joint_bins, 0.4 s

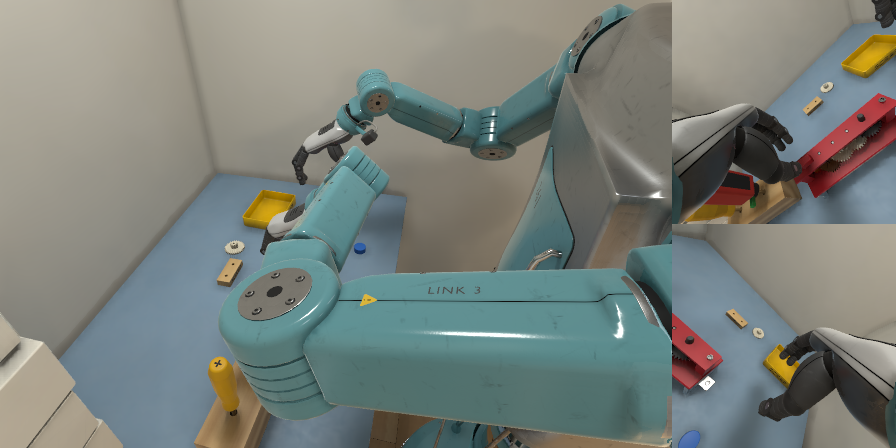R joints 24 37 -16 111 33 -80 19, 499 -282 174, 0 0 -100, 99 13 0, 69, tips 15 4 124, 24 89 125, 6 89 125. L joints 76 8 -95 97 34 -89 97, 463 -31 166, 0 0 -100, -100 -7 0, 29, tips 15 -25 125, 24 -69 125, 6 -68 126. Torso joints 372. Base. Camera 251 419 657, 23 -74 -63, -96 -29 0

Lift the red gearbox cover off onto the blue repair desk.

128 128 128 128 128 128 128 185 128 128 128 128 128 128 128 128 128 119 127 123 120 119 137 129 76 128 128 128 128 128 128 128 128 128 128 128 128 128
